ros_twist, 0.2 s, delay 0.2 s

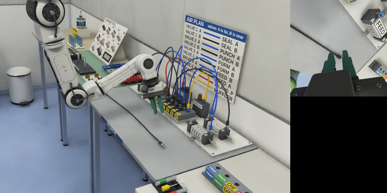R 671 -302 973, 7 -34 -94, 47 -82 33, 20. Base. Camera -377 -982 1615, 73 53 -42, 61 -79 5

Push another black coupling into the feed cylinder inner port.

twist: {linear: {x: -0.058, y: -0.034, z: -0.063}, angular: {x: -0.28, y: 0.73, z: 0.51}}
gripper: {position: 0.020}
cmd_vel: {linear: {x: 0.000, y: 0.000}, angular: {z: 0.00}}
